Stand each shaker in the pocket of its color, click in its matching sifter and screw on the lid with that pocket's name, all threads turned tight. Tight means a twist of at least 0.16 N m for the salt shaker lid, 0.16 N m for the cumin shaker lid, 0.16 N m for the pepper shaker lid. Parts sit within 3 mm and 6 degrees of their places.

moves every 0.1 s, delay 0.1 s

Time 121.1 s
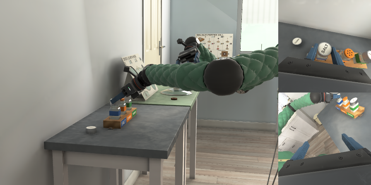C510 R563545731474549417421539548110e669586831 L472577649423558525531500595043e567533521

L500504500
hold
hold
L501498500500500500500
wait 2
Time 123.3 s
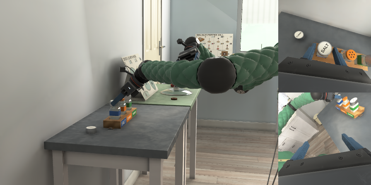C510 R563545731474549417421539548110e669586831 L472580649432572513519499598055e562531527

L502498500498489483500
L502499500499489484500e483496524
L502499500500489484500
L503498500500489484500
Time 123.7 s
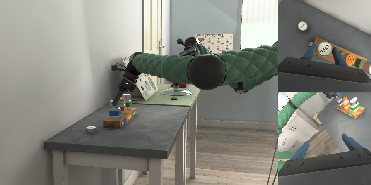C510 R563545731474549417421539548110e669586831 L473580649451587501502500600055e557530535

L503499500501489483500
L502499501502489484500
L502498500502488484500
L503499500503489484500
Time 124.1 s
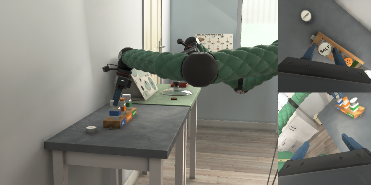C510 R563545731474549417421539548110e669586831 L473580649474596497486500599055e552529541

L503499500504489484500
L503499500504485486500
L502499501503469492500
L501498501501454497500e495503510
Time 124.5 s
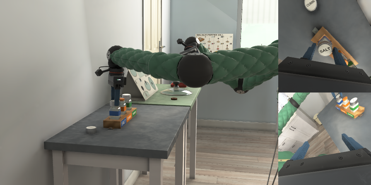C510 R563545731474549417421539548110e669586831 L474581649497600499467500594055e550530546

L501497501500446500500
L502497501500445501500
L502499500500445500500e497503506
L501498500500451500500
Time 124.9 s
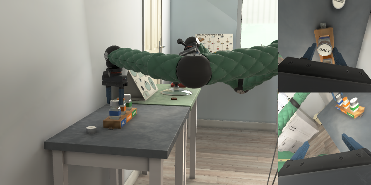C510 R563545731474549417421539548110e669586831 L474581649500600500412500548055e549531547

L501498500500470500500
hold
L501498500500498500500
L501498500500500500460
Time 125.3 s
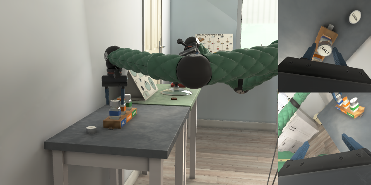C510 R563545731474549417421539548110e669586831 L474581649501600500400501503055e549531547

L501498501500500500460
L501498501500500500460
L501498501500500501460
L502498500500500501490
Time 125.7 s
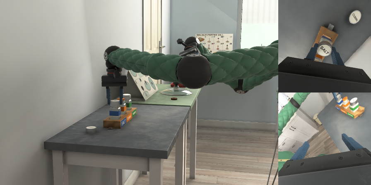C510 R563545731474549417421539548110e669586831 L474581649501600500400501502043e549531547

L502498500500500500490
L501498500499503500490
L501498500499515500500
L501498500500528500500
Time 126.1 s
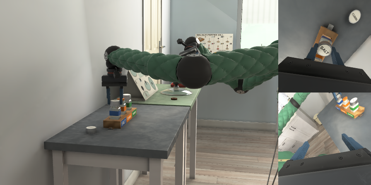C510 R563545731474549417421539548110e669586831 L474581649500600500400500507043e549531547

L501498500500541500500
L502498500500550500500
L502498501500554500500e497500506
L502498501500554500500
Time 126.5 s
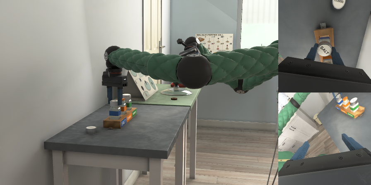C510 R563545731474549417421539548110e669586831 L474581649500600500424500565043e549531547

L502498501500554500500
L502498501500554500500
L501498501500554499500e497499506
L501498501500554499500
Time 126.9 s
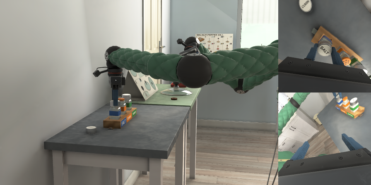C510 R563545731474549417421539548110e669586831 L474581649499600499493500600043e549530547

L502498501500555499500
L502499501500554500500
L502499500500555500500
L502498500500554499500e496499507
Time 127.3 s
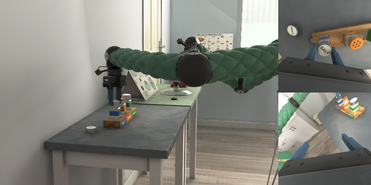C510 R563545731474549417421539548110e669586831 L474581649499600500568501574043e549529547

L502498500500554499500
L502498500500554499500
L502498500500554499500
L502498500500554499500
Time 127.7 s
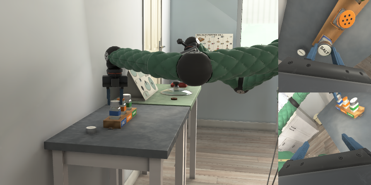C510 R563545731474549417421539548110e669586831 L474581649499600500600501503043e550529546

L502498500500555499500e496499507
L502498500499556499500
L502498500499555499500
L502498501499555499500
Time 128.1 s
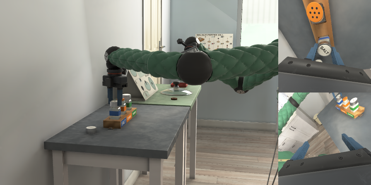C510 R563545731474549417421539548110e669586831 L474581649499600501570501429043e550528546

L502498500500553499500
L502499500500554499500
L502499500499555500500e496498507
L502498501499552500500
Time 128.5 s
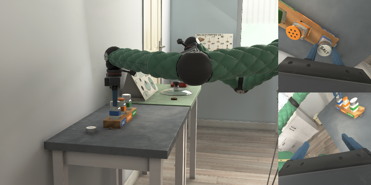C510 R563545731474549417421539548110e669586831 L474582649500600501498501400043e550528546

L501499500499543500500
L501499500500533499500
L501499500500518500500
L502498500499507500500
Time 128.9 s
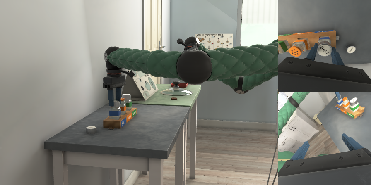C510 R563545731474549417421539548110e669586831 L474582649501600501444501417043e549527546

L502498500499501500500
hold
L501498500500500500512
hold
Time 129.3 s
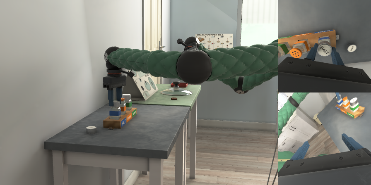C510 R563545731474549417421539548110e669587831 L474582649500600500442500419043e549527546

hold
hold
L502498501500497500500
L502498501500486500500
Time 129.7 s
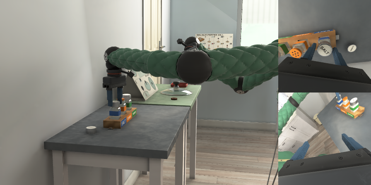C510 R563545731474549417421539548110e669587831 L474582649501600500442501418055e549527546

L501498501500473500500
L501498500500460500500
L501499500500452500500
L501498500500449500500e497501506
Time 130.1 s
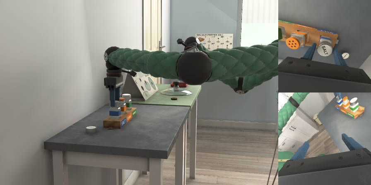C510 R563545731474549417421539548110e669587831 L474582649501600501485501401055e549528546

L501498501500448500500
L501497501500447501500
L502499501499448500500
L501498500500447500500
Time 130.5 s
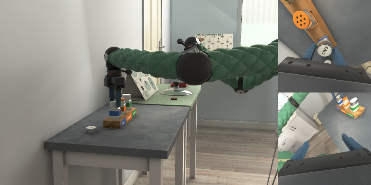C510 R563545731474549417421539548110e669586831 L474582649500600501557500418055e549528546

L501498500500447500500e497502506
L502498500500448500500
L502497501500449501500
L501498501500448501500
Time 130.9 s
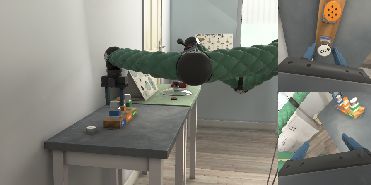C510 R563545731474549417421539548110e669586831 L474582649500600500598500483055e549528546

L501498500500448500500
L501499500500447500500e497502506
L501498500500448500500
L501497500500448500500
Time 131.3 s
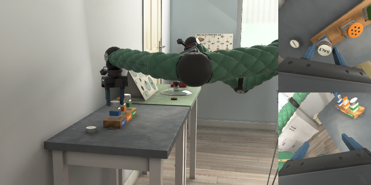C510 R563546731474549417421539548110e669586831 L474582649500600500582500557055e549529546

L502498501500448500500
L501499501500448500500
L501499500500447500500e497502506
L501498500499448500500
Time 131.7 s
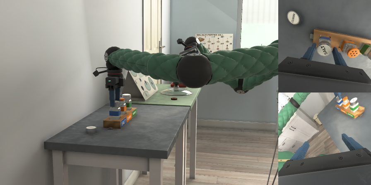C510 R563545731474549417421539548110e669586831 L474582649500600500519500598055e549530547

L502497500499448501500
L502498501500448501500
L501498500500448500500
L501498500500447500500e496503508
